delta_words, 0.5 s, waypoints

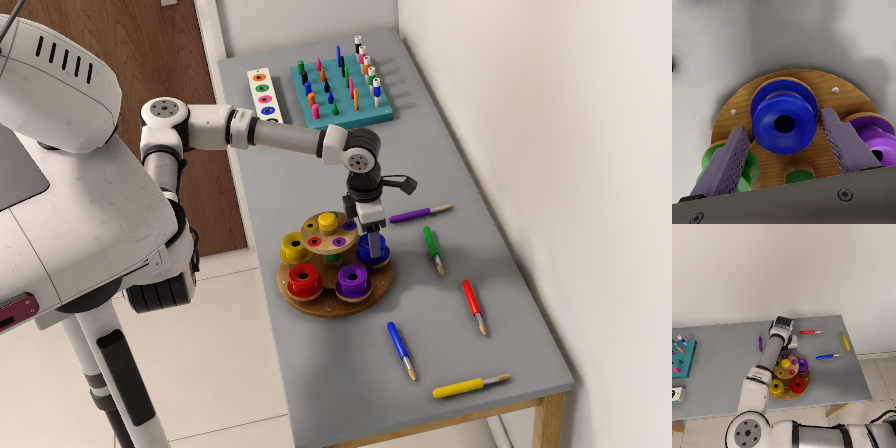R -50 1253 1337, 1 100 1, 20 0 -98, 66. Base. Camera 1334, -6 67 74, 100 10 0

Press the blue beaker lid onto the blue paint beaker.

R up 10 close 31 B500500500
